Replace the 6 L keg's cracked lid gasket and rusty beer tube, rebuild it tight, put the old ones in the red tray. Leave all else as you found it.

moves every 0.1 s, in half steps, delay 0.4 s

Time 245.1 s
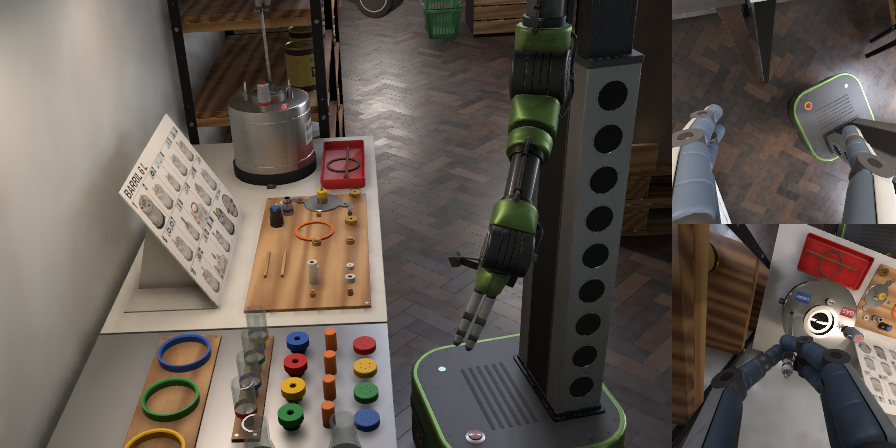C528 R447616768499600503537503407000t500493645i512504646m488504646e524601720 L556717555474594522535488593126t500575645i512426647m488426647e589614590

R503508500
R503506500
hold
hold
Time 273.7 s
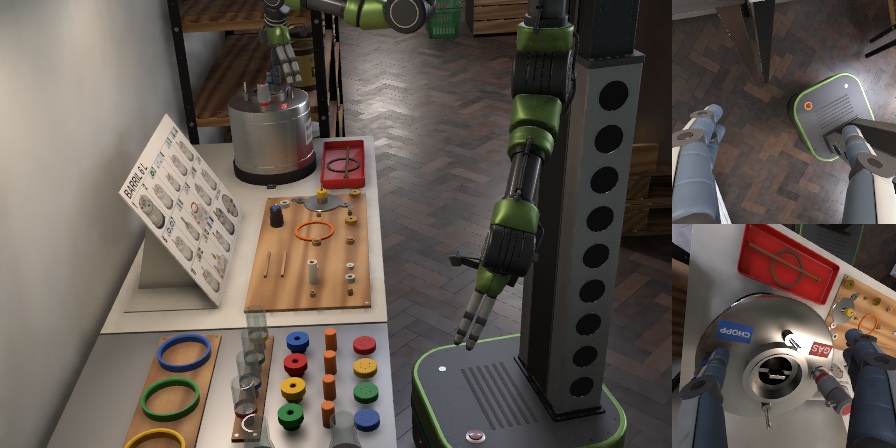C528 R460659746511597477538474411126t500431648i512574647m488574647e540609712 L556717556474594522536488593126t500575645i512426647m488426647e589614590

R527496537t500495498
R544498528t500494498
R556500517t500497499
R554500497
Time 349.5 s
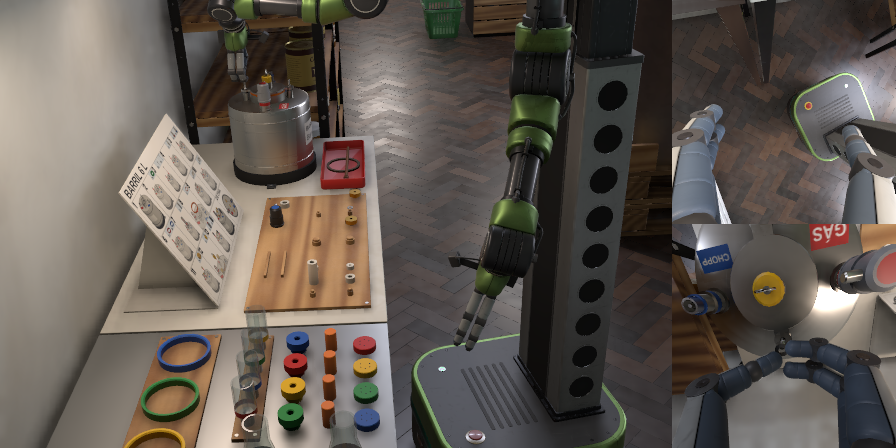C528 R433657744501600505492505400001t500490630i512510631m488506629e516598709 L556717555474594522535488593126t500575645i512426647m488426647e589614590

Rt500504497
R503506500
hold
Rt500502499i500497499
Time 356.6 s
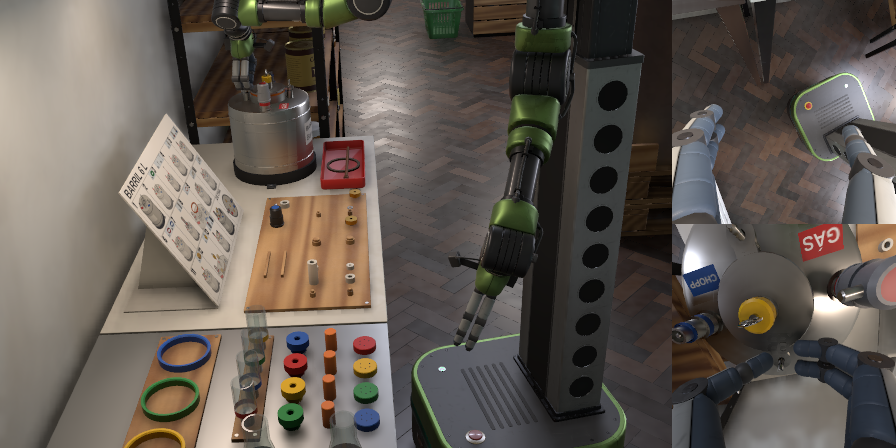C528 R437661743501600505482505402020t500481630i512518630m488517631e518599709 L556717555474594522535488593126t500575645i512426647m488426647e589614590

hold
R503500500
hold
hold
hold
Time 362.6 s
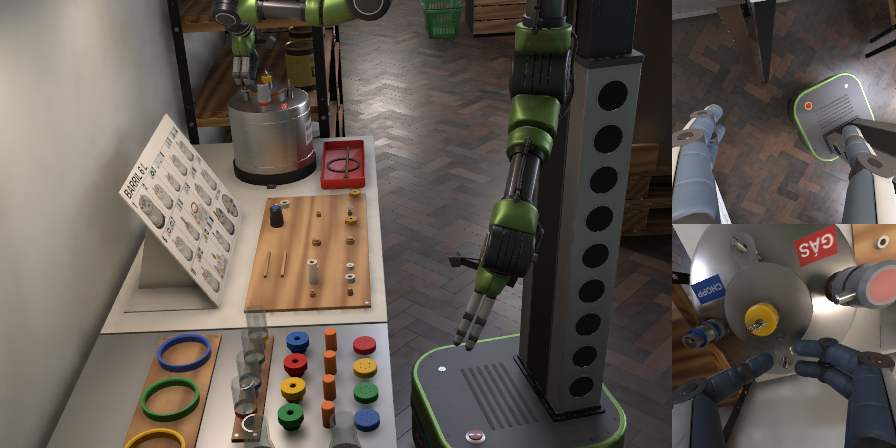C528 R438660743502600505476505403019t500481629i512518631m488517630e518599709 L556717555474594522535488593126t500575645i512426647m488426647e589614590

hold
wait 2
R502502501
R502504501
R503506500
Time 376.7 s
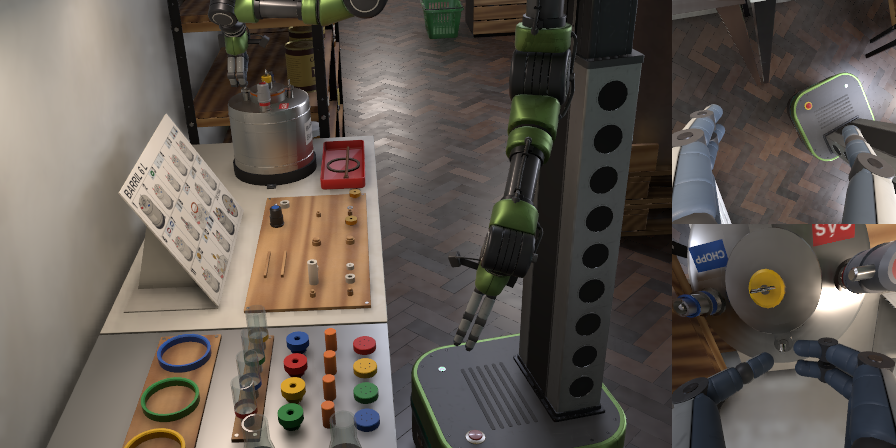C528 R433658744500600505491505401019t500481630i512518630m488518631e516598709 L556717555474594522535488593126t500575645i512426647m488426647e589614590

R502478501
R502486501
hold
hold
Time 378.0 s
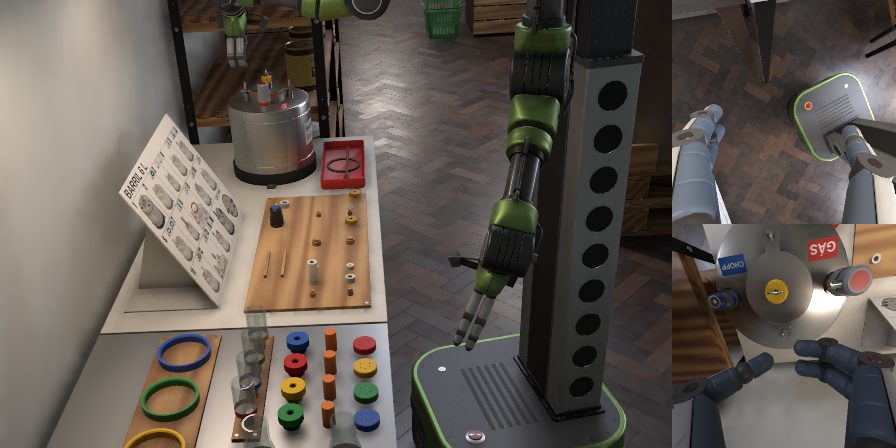C528 R434645743500600505497505400019t500481630i512518630m488518631e518599709 L556717555474594522535488593126t500575645i512426647m488426647e589614590

R615506416500450500500
R612512416500450500500
R609518416498450499500
R602526418498448499500
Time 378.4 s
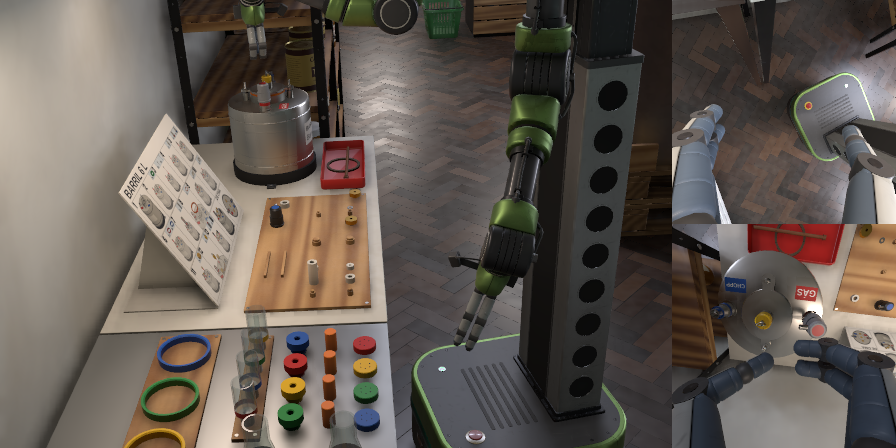C528 R450639731498600505526506404019t500481630i512518630m488518631e538609703 L556717555474594522535488593126t500575645i512426647m488426647e589614590

R597532419498448499500
R588542420500450500500
R583550420500450500500
R574562421500450500500
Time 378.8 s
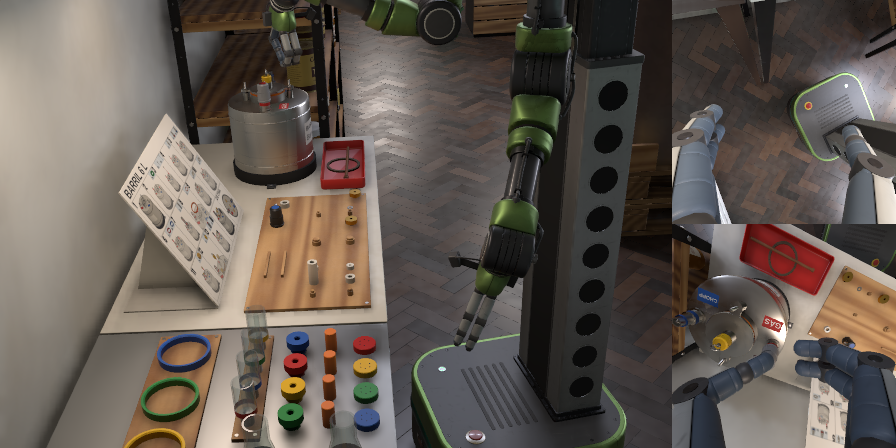C528 R468642718497600505552506415019t500481630i512518630m488518631e561614700 L556717555474594522535488593126t500575645i512426647m488426647e589614590

R569570422498450499500
R560580423497450500500
R555588423497450500500
R548596425497450500500
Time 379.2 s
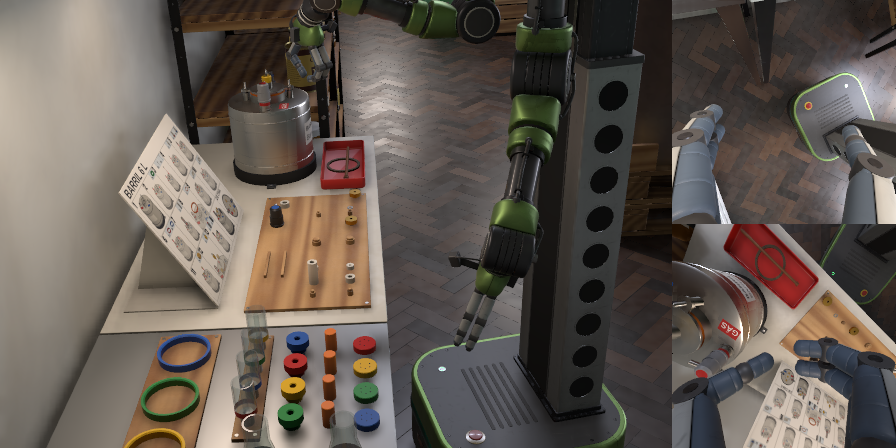C528 R481649704496600505574506433019t500481630i512518630m488518631e580614702 L556717555474594522535488593126t500575645i512426647m488426647e589614590

R543602424498448499500
R541608425498448499500
R536612427499450502500
R536620431499452502500
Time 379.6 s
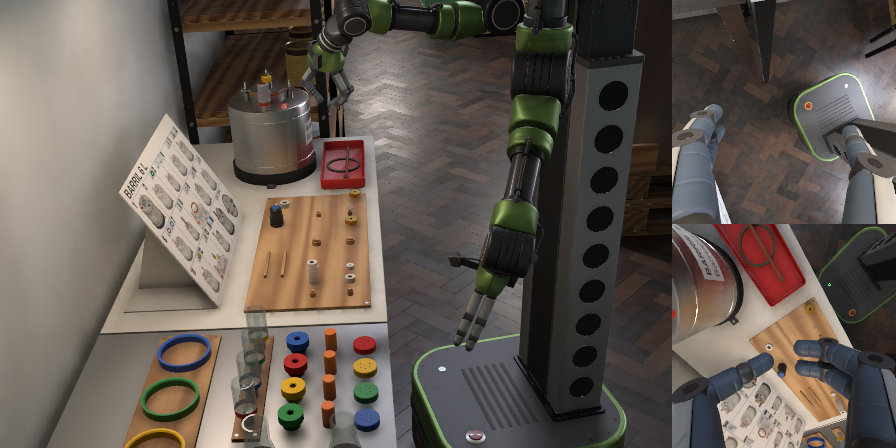C528 R489661693495600503588506454019t500481630i512518630m488518631e589612706 L556717555474594522535488593126t500575645i512426647m488426647e589614590

R530626437499454502500
R523632452497460500500
R516636467497466500500
R510626482497476500500
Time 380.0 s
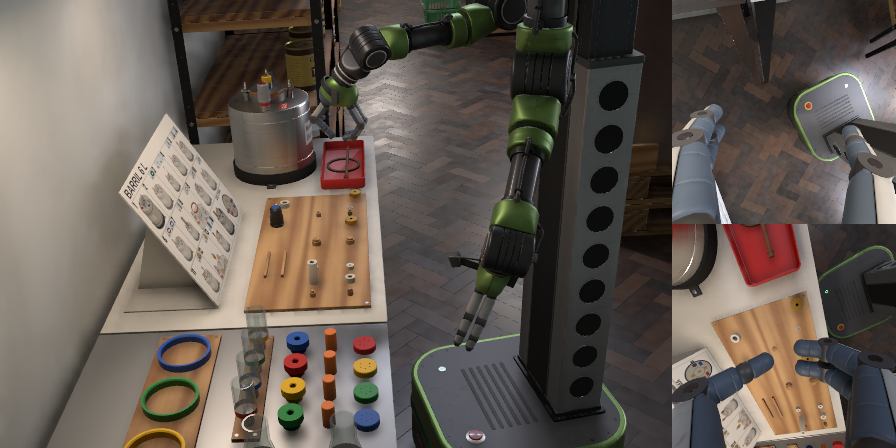C528 R496681679495600502599506484019t500481630i512518630m488518631e593610712 L556717555474594522535488593126t500575645i512426647m488426647e589614590

R506610492498484499500
R501582498
R502558501500496500500
R502532501
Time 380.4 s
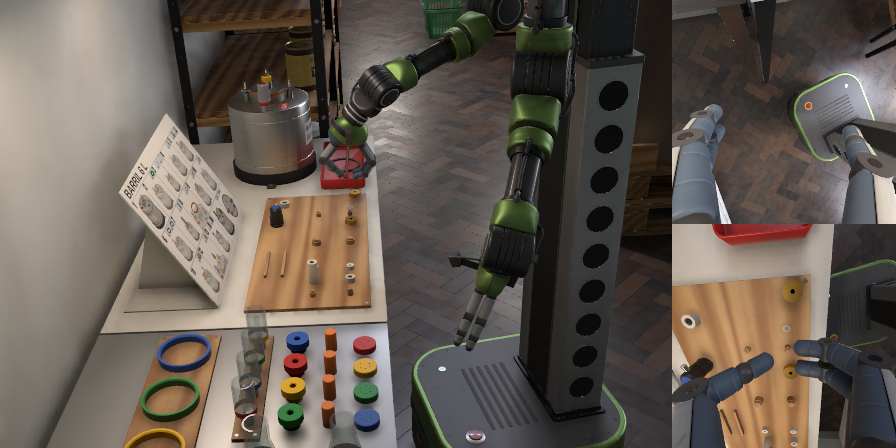C528 R499703673495600500600505505019t500481630i512518630m488518631e588612711 L556717555474594522535488593126t500575645i512426647m488426647e589614590

hold
R502504501
hold
hold
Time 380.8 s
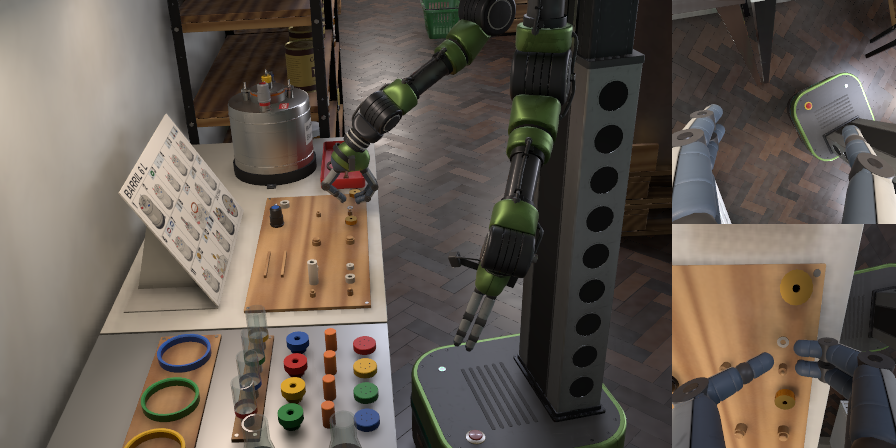C528 R499715672495600500600505508019t500481630i512518630m488518631e584613709 L556717555474594522535488593126t500575645i512426647m488426647e589614590

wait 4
R499500502
hold
hold
hold
R502504501
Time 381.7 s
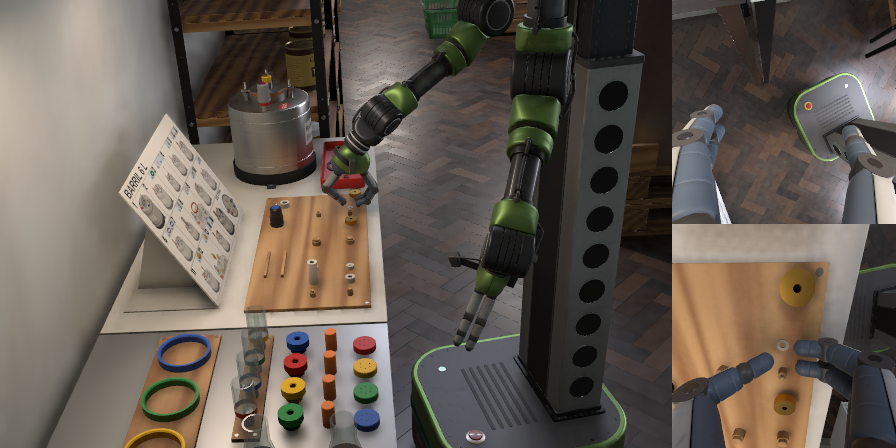C528 R499715673495600500600505508019t500481630i512518630m488518631e583613708 L556717555474594522535488593126t500575645i512426647m488426647e589614590

R502508501
R500512500
R500512500
R500510500
R502508501
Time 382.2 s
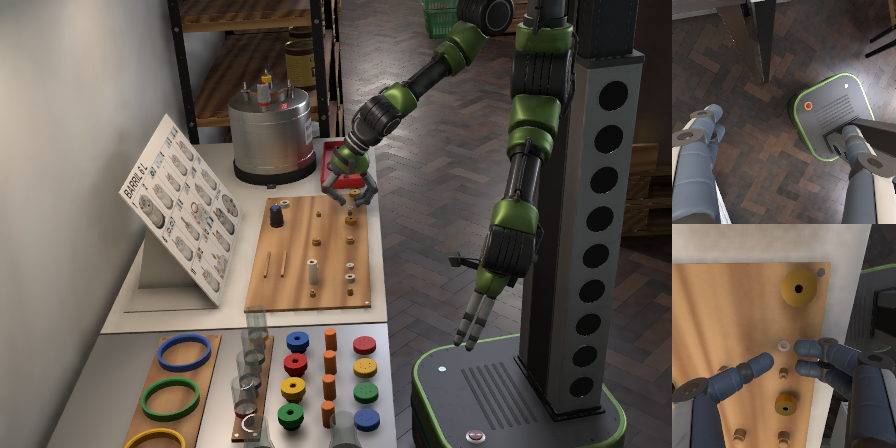C528 R499716673495600500600505508019t500481630i512518630m488518631e583613708 L556717555474594522535488593126t500575645i512426647m488426647e589614590

R502506501
hold
hold
hold
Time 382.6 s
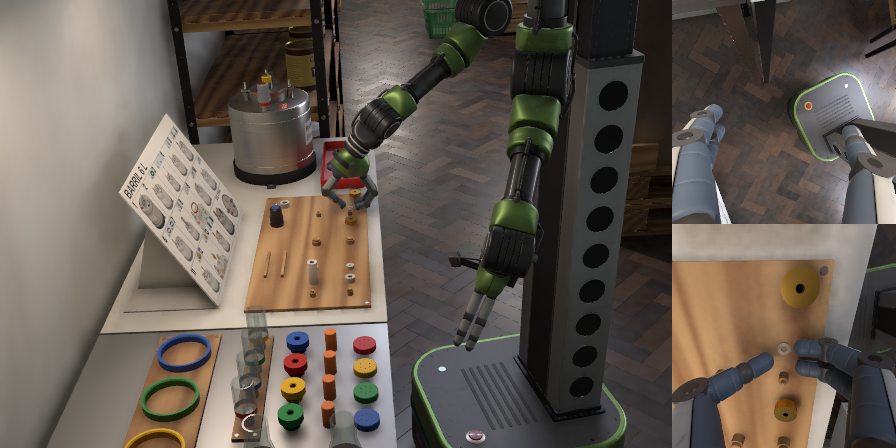C528 R499717673495600500600505508019t500481630i512518630m488518631e582613708 L556717555474594522535488593126t500575645i512426647m488426647e589614590

Rt500505500i500495500m500495500
hold
Rt500505500m500495500
Rt500505500i500495500m500495500
Rt500505500i500495500m500495500
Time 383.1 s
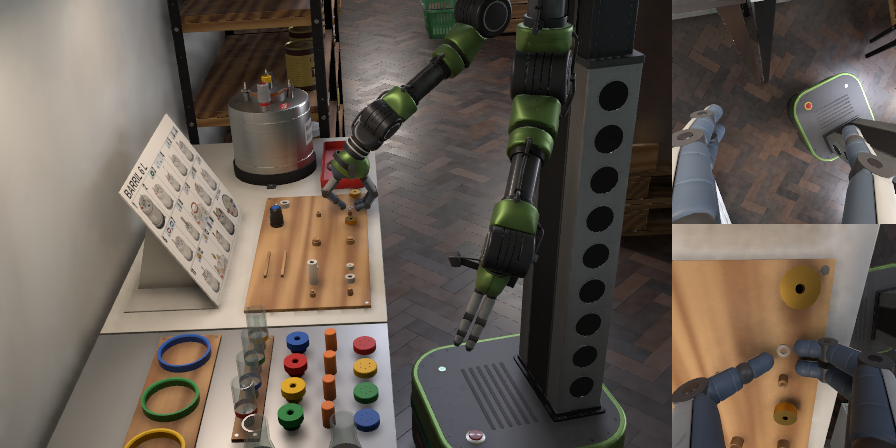C528 R499718673495600500600505508018t500482629i512517630m488517630e582613707 L556717555474594522535488593126t500575645i512426647m488426647e589614590

Rt500505500i500495500m500495500
Rt500505500i500495500m500495500
Rt500499500i500501500m500495500
Rt500501500i500499500m500499500
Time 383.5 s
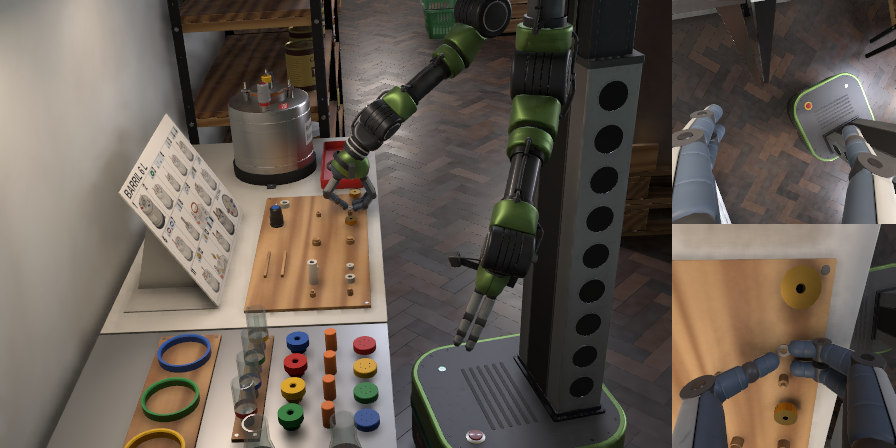C528 R499718673495600500600505508005t500489629i512511631m488511631e582613707 L556717555474594522535488593126t500575645i512426647m488426647e589614590

Rt500503499i500497499m500498499
Rt500504498
hold
Rt500503499i500498499m500498499
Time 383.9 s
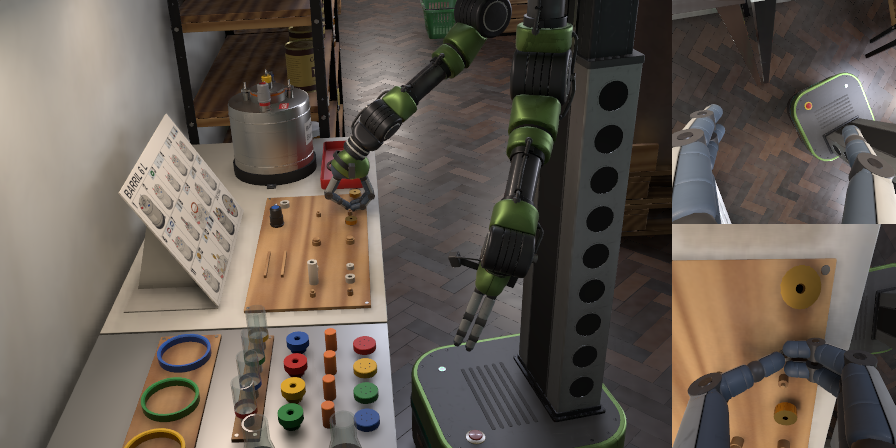C528 R499718673495600500600505508000t500491629i512509631m488506631e582613707 L556717555474594522535488593126t500575645i512426647m488426647e589614590

hold
hold
Ri500498499m500498499
hold
Rt500500501i500499500m500499500
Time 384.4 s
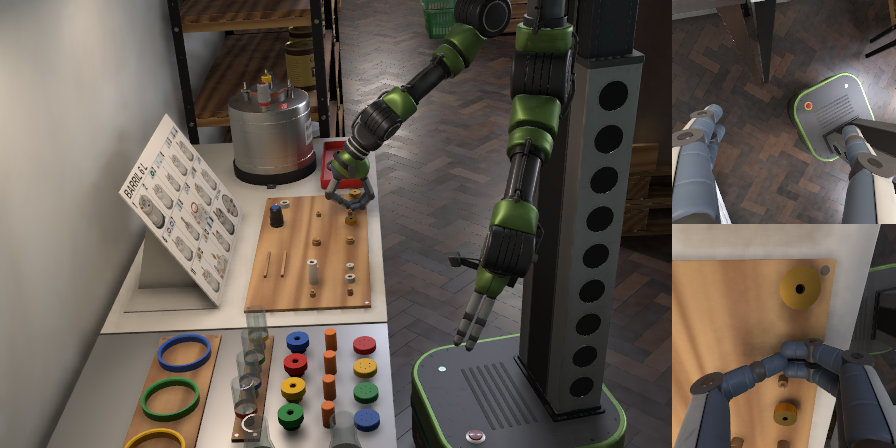C528 R499718673495600500600505508000t500495628i512505630m488505630e582613707 L556717555474594522535488593126t500575645i512426647m488426647e589614590

R502496501
R502490501t500501500
R502484501
R502480501
R502478501
R502476501
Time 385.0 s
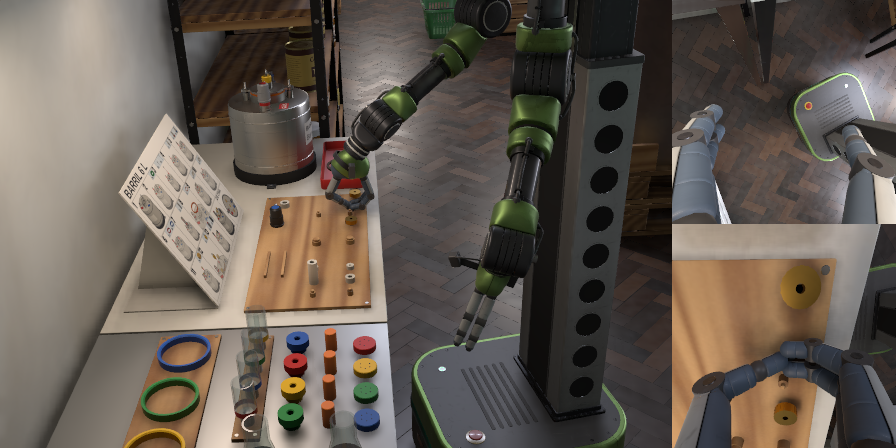C528 R499718673495600500600505508000t500495629i512505630m488505630e582613707 L556717555474594522535488593126t500575645i512426647m488426647e589614590

R502482501
hold
hold
hold
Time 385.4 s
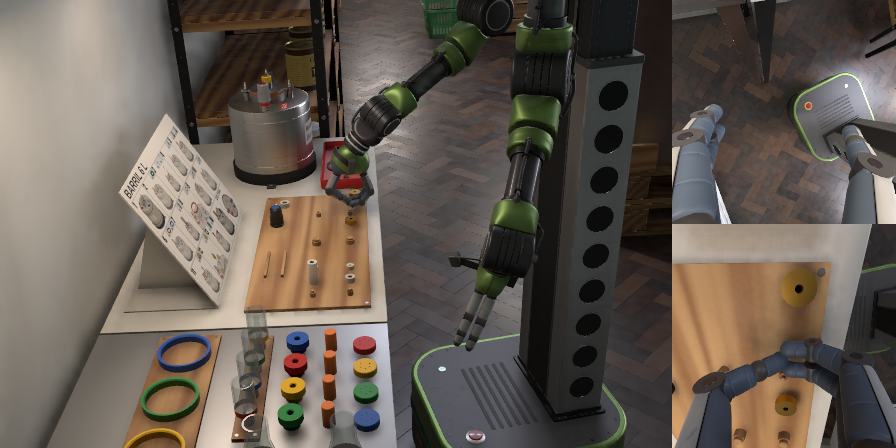C528 R499714673495600500600505508000t500495629i512505630m488505630e584613708 L556717555474594522535488593126t500575645i512426647m488426647e589614590

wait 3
R500508500
R500518500
R500524500
R502522501
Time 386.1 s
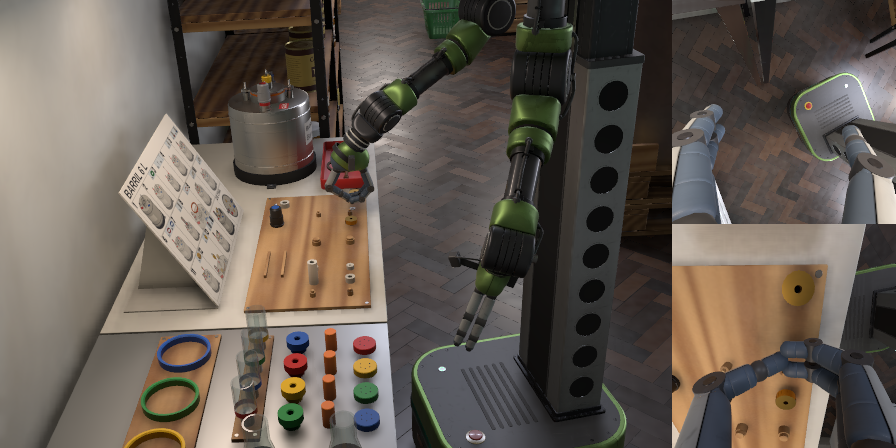C528 R499713673495600500600505508000t500495629i512505630m488505630e584613709 L556717555474594522535488593126t500575645i512426647m488426647e589614590

R502516501
R502510501
hold
hold
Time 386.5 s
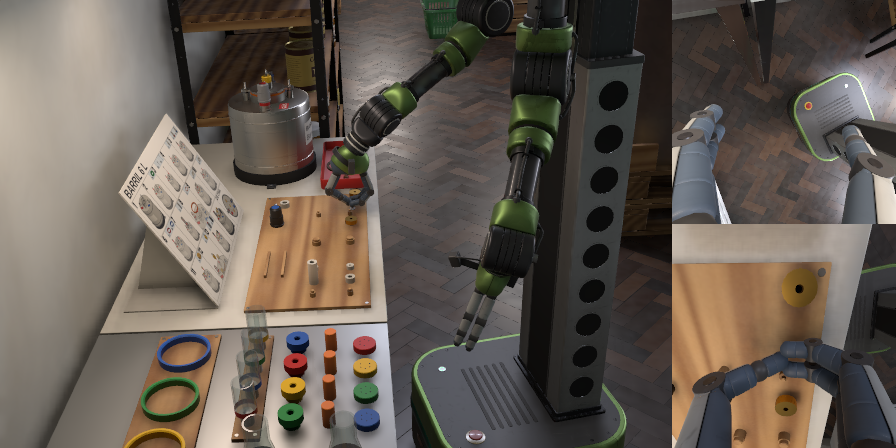C528 R499716673495600500600505508000t500495629i512505630m488505630e583613708 L556717555474594522535488593126t500575645i512426647m488426647e589614590

hold
hold
Rt500497500i500502500m500502500
Rt500491500i500508500m500508500
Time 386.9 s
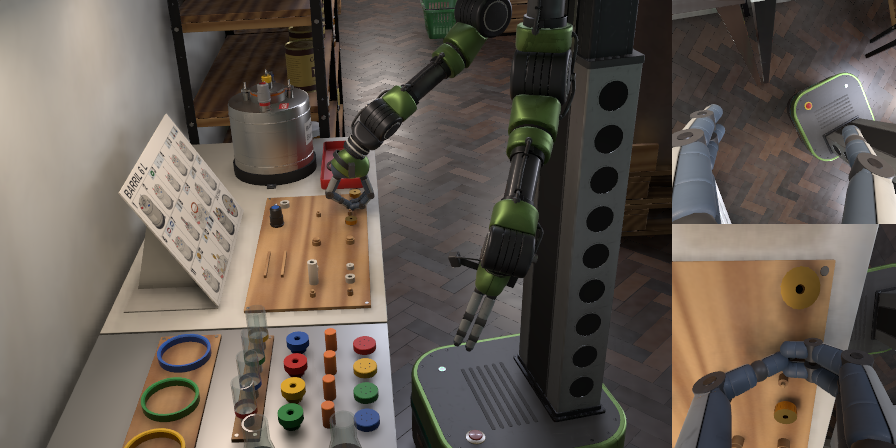C528 R499718673495600500600505508000t500495629i512505630m488505630e582613707 L556717555474594522535488593126t500575645i512426647m488426647e589614590

Rt500487500i500512500m500512500
Rt500489501
hold
Rm500503500
hold
Rt500499500
hold
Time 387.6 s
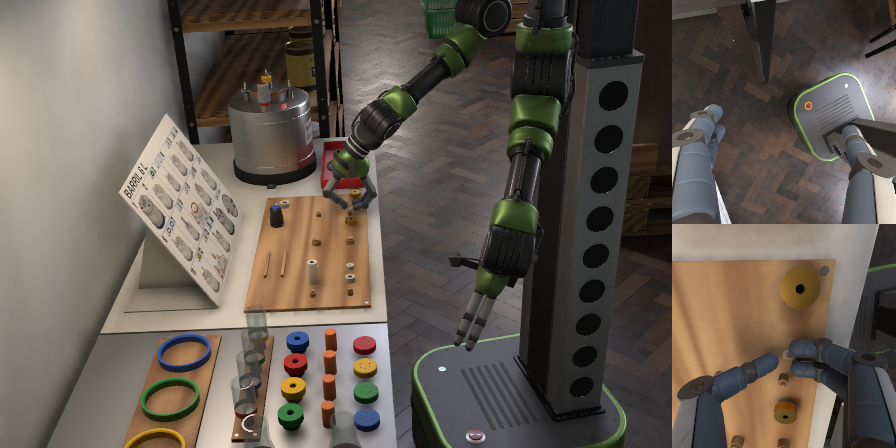C528 R499718673495600500600505508016t500483629i512516630m488516630e582613707 L556717555474594522535488593126t500575645i512426647m488426647e589614590

hold
R500496500
R500492500
R502492501499498502500
R504494501500494500500
R507496498500488500500
R508496493500482500500
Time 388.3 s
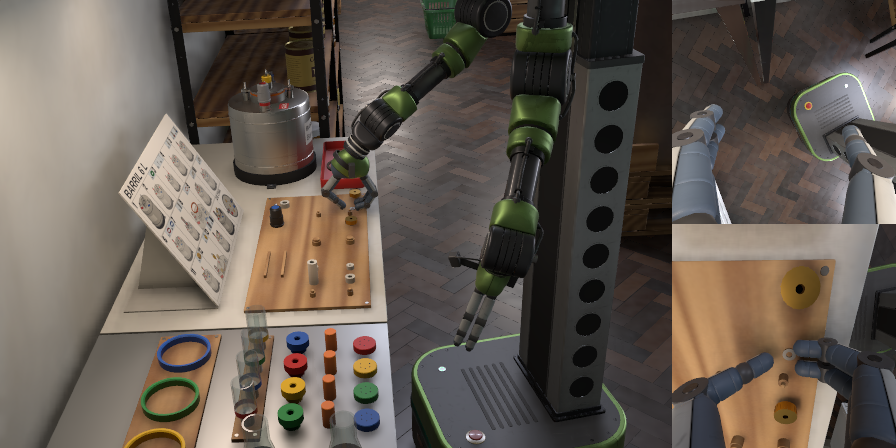C528 R499717673495600500600505508019t500481630i512517630m488517630e582613708 L556717555474594522535488593126t500575645i512426647m488426647e589614590

R511498493500480500500
R509498495500480500500
R508498496499484502500
hold
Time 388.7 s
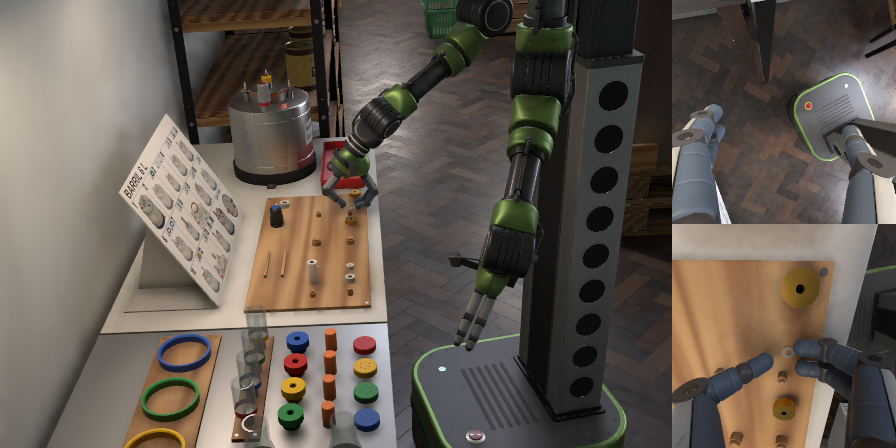C528 R499717672495600500599505511019t500481630i512517630m488517630e583613708 L556717555474594522535488593126t500575645i512426647m488426647e589614590

hold
R503500500500498500500
hold
hold
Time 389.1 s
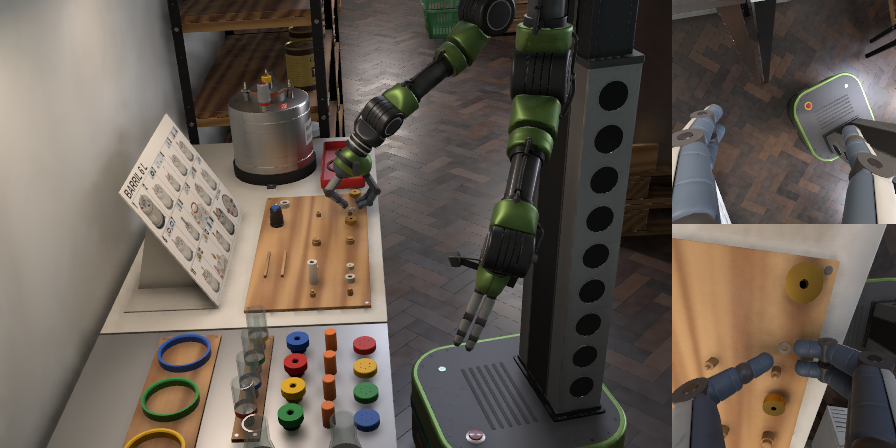C528 R501716671495600499597505523019t500481630i512517630m488517630e584613709 L556717555474594522535488593126t500575645i512426647m488426647e589614590

hold
hold
hold
R500502500
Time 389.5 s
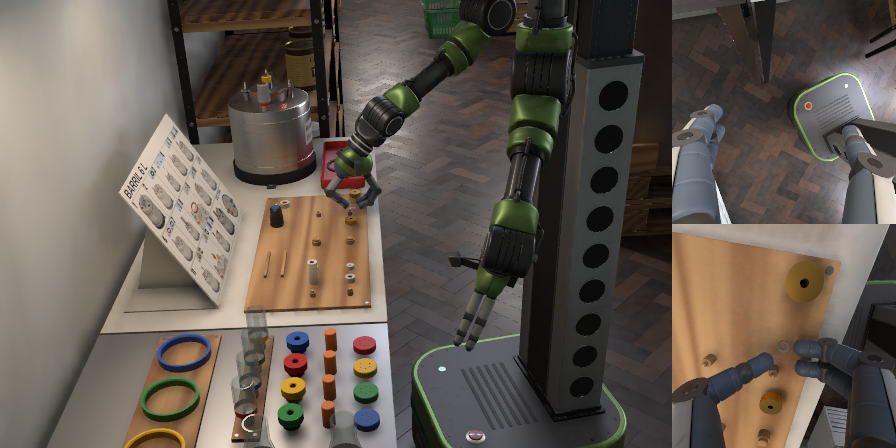C528 R501716671495600499597506524019t500481630i512517630m488517630e584613709 L556717555474594522535488593126t500575645i512426647m488426647e589614590

R500504500
R500506500
R502508501
hold
R502506501
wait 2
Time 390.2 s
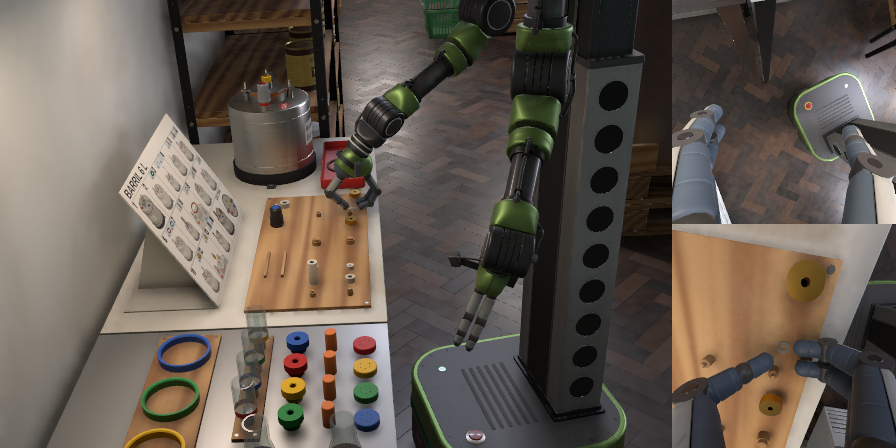C528 R501717671495600499597506524019t500481630i512517630m488517630e584613708 L556717555474594522535488593126t500575645i512426647m488426647e589614590

hold
R502502501
R502504501
hold
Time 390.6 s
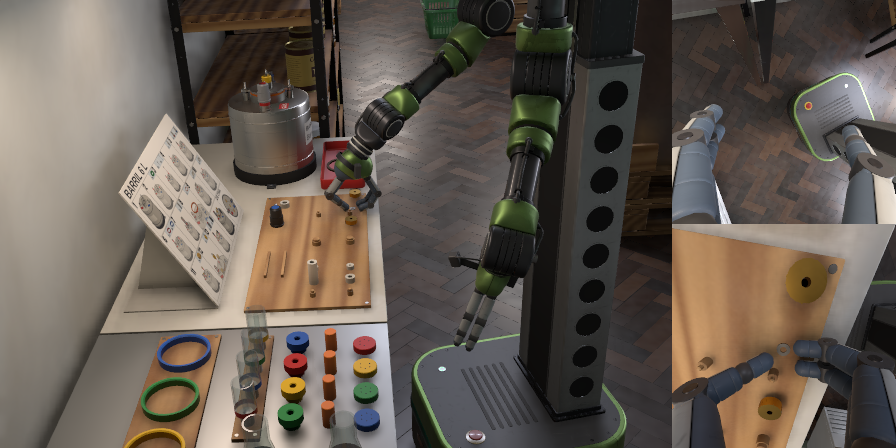C528 R501718671495600499597506524019t500481630i512517630m488517630e583613708 L556717555474594522535488593126t500575645i512426647m488426647e589614590

hold
Ri500501501m500501501
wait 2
Rt500505500i500496501m500496501
hold
Ri500495500m500495500
Rt500505500i500495500m500495500
Rt500505500i500495500m500495500
Ri500496500m500496500
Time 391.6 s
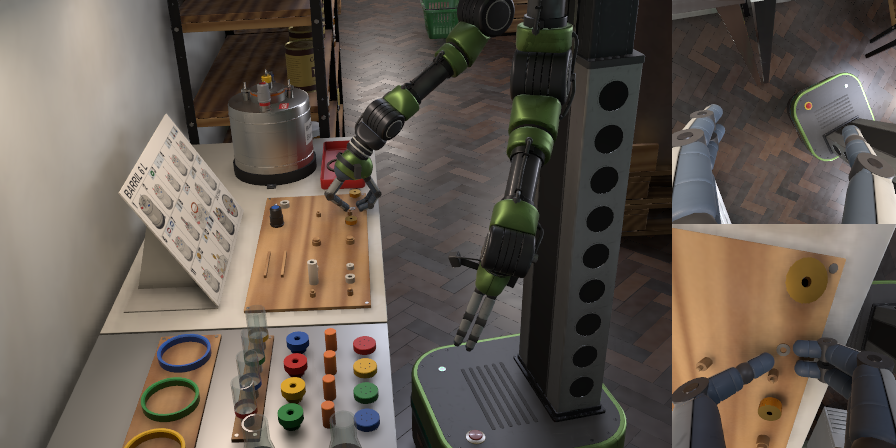C528 R501718671495600499597506524014t500484629i512515630m488515630e583613708 L556717555474594522535488593126t500575645i512426647m488426647e589614590

Rt500504501i500496501m500496501
Rt500499500i500500501m500496500
Rt500499500m500495500
Rt500502499i500498499m500500499
